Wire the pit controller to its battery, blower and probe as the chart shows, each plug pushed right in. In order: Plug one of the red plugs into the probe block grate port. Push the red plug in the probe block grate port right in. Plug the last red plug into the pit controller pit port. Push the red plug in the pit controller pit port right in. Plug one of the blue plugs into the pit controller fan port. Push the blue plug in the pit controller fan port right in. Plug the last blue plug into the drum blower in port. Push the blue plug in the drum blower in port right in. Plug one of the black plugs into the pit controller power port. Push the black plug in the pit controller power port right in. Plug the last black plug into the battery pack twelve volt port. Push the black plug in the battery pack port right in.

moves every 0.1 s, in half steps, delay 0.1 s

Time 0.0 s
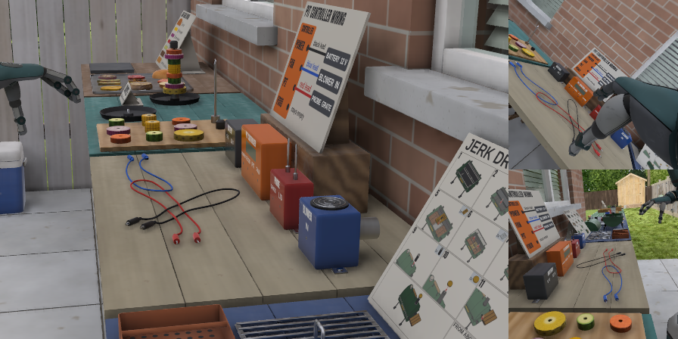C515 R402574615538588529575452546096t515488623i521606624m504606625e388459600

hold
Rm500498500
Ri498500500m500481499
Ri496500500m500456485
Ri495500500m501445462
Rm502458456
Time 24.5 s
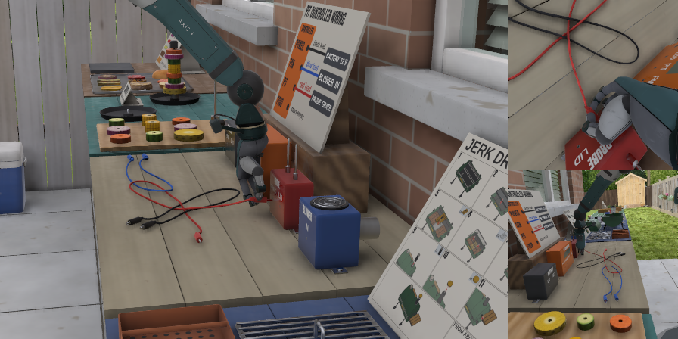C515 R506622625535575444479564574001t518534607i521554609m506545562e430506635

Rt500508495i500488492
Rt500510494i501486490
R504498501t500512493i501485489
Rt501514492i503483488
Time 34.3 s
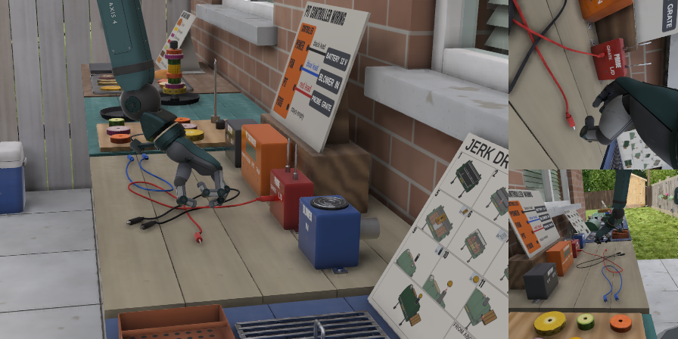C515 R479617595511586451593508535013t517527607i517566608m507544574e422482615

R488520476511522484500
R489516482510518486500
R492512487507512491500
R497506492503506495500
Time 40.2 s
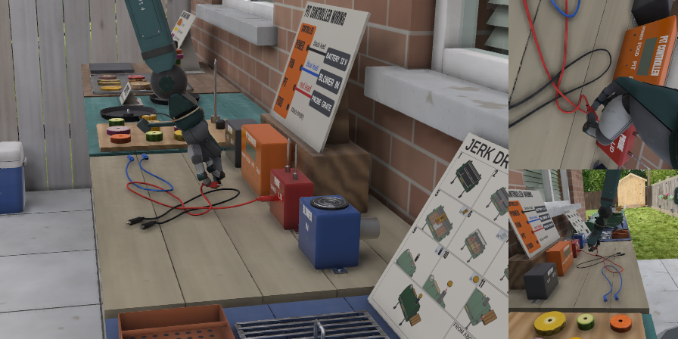C515 R481616632526577442543544579002t517534606i518556609m507545562e424480637

R503504564490464512500
R501504565490466512500t501511494i503488492
R503504564490466512500t501510495i503489493
R505506566490464512500t501512494i503487492
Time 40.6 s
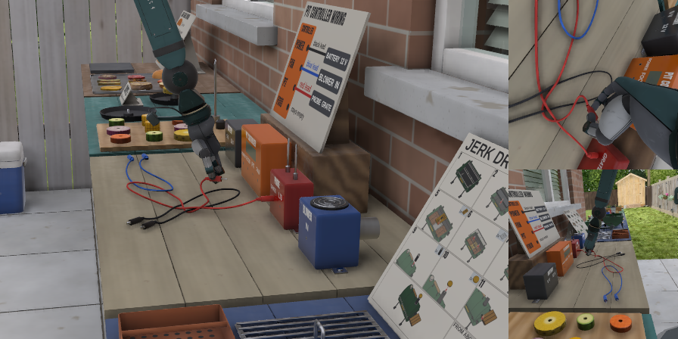C515 R482617646534575444517554583002t517534606i518556608m507545562e424481645

R508508568490464512500t501514492i502486490
R516510568492466510500t502515492i498486489
R523516565493470509500t504516491i503483487
R526516554495476507500t504518490i504481486
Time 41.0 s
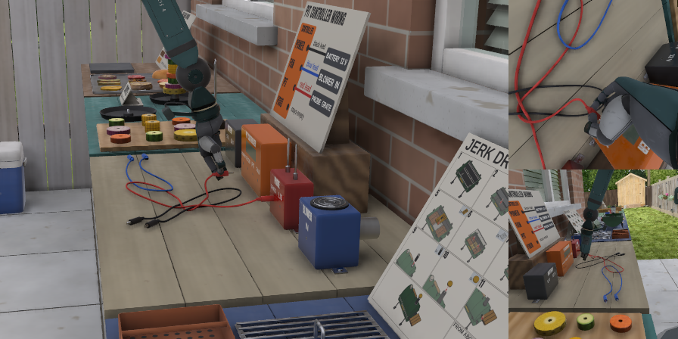C515 R485619660542575449491560580000t515535605i519556608m507545562e424485653

R524516545497482505500
R516510532498488502500
R509506519498494502500i504481485
R506502509500496500500t505516491i504482487
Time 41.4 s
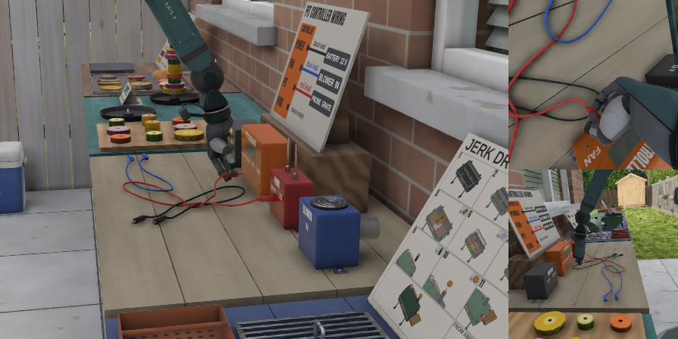C515 R490622668546575452480562576000t515535605i519556609m507545562e425492658

R503502504500498500500t504512494i503486490
Rt504508496i502489492m500501499
Rt503507497i502490493
hold
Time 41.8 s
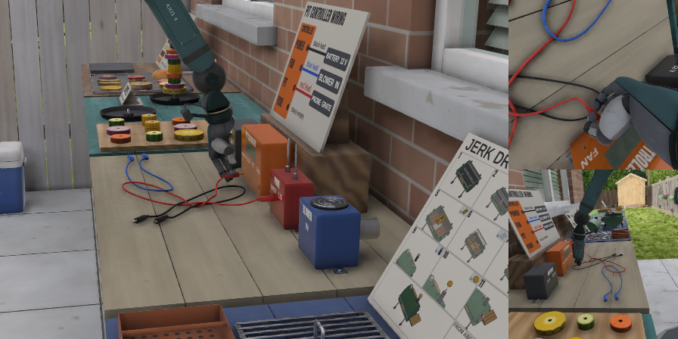C515 R490622669546575452478562575000t517535606i520555608m507545562e425494659

Rm500500501
hold
hold
R500498498
R502498500500504502500
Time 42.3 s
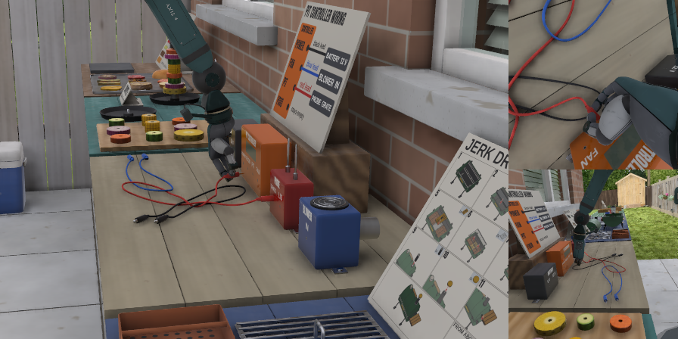C515 R490622669546575452479562576001t517535606i519555608m507546562e425494659

R506500501500514510500
R511500502501524516500
R509500503500520514500
R504500501499512508500
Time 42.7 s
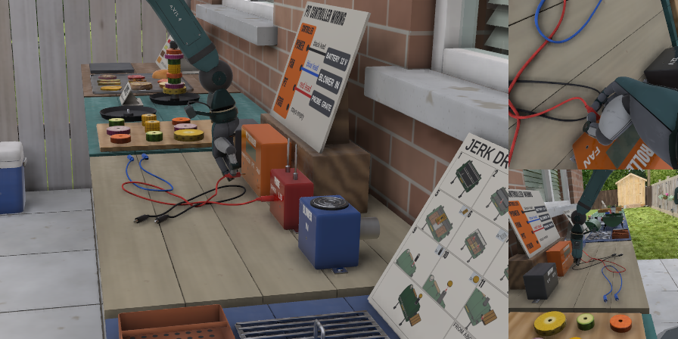C515 R491622669536577448482560578001t517535606i519555608m507546562e426496659

R500500502
R500500502500502502500
hold
hold
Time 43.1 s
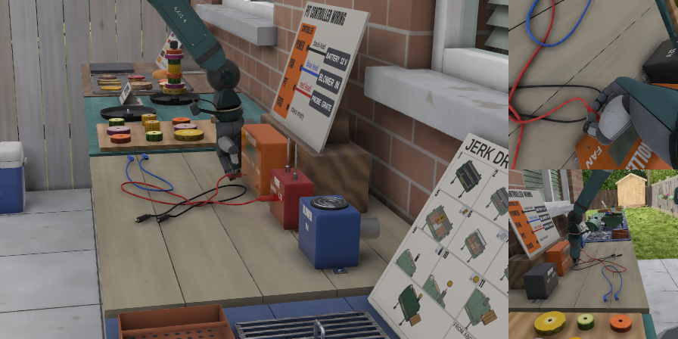C515 R491622669530579446484560578001t517535606i519555608m507546562e426498659

hold
R507500503500498498500
R513500504500496498500
R513500504500496498500
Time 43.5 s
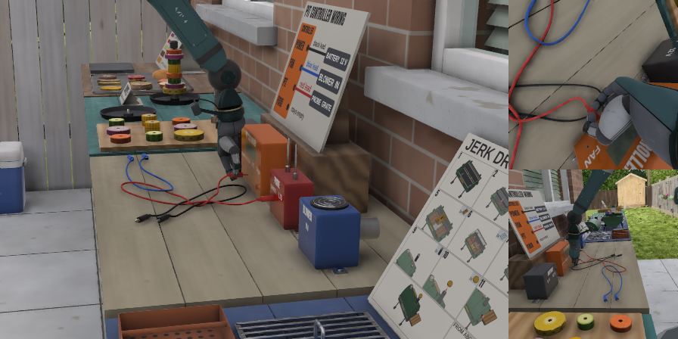C515 R493622670531579446483560578001t517535606i519555608m507546562e426499659

R511500502
R509500503
R506500501
R506498501
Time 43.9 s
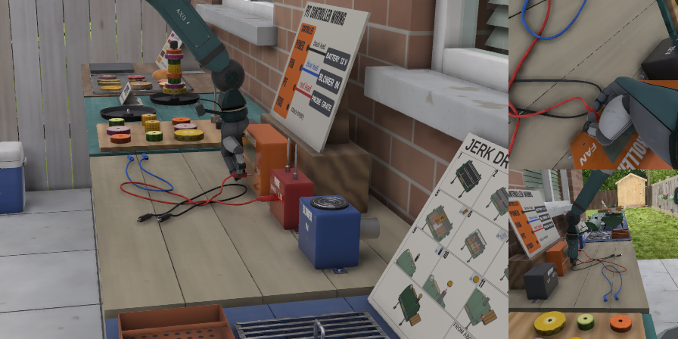C515 R495622670532578447483560578001t517535606i519555608m507546562e426501659

R504498501
R502500502
hold
R502500500
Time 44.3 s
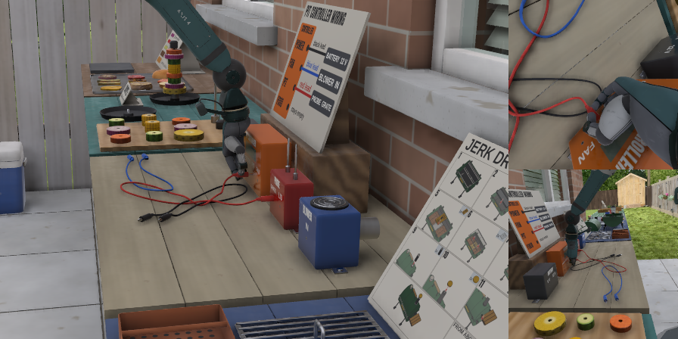C515 R495622670532578447483560578001t517535606i519555608m507546562e426501659

hold
Rt501510496i502488492
R502500500500500498500t501509496i502489492
R502500500501498496500t501508497i501490493
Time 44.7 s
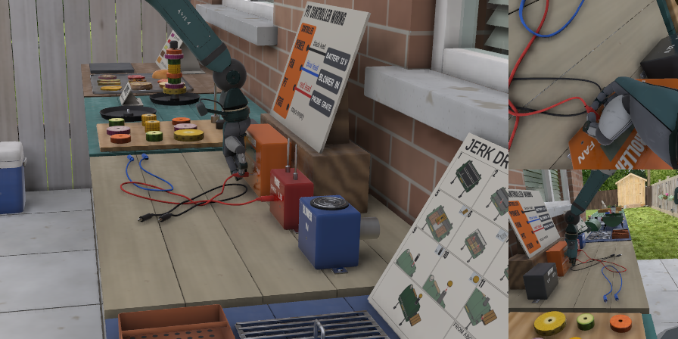C515 R496622670532578447483560578001t518535606i521555608m507546562e426501659

R500500500501494494500i499491494
R500500502501492492500t501510495i498490493
R503500504502492489500t501512494i499488492
R507498503502492489500t502514492i502485489
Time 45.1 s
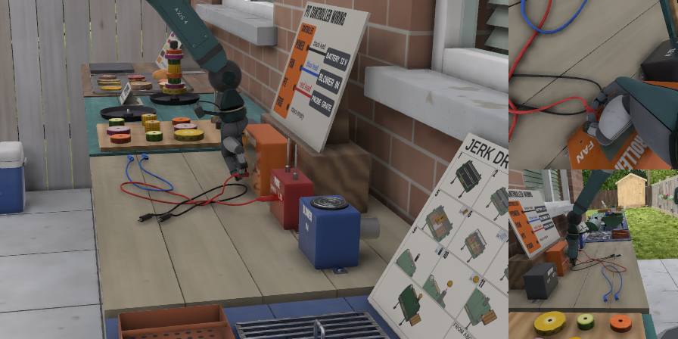C515 R496622670539577449483561578001t518534606i520555608m507546562e426499659

R509498503t502516492i503484488
R511496502t502518490i503482486
R509496503500500498500t503519489i504481485
Rt503519489
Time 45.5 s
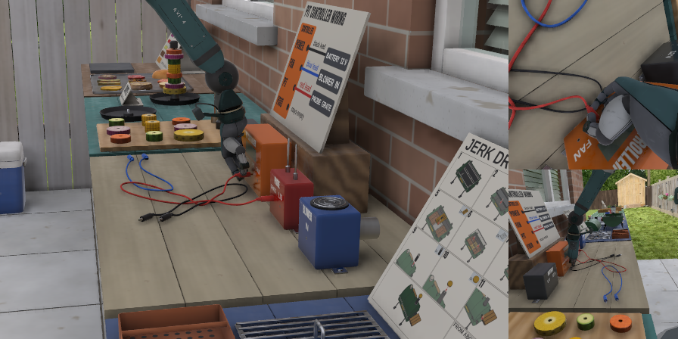C515 R497622671543576450482561577001t517535606i519555608m507546562e426499659

hold
hold
R502498502500500500500t501510495i502489493
R500498500t501500500i500499500
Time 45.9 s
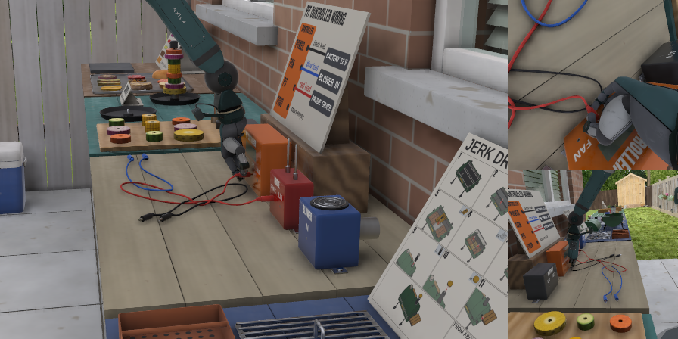C515 R497622671543575450483561577001t517535606i519555608m507546562e426498659

R500498498t500498500i499502500
R498500500t500495500i499504500
R494500499500498500500i499503499
R489500494
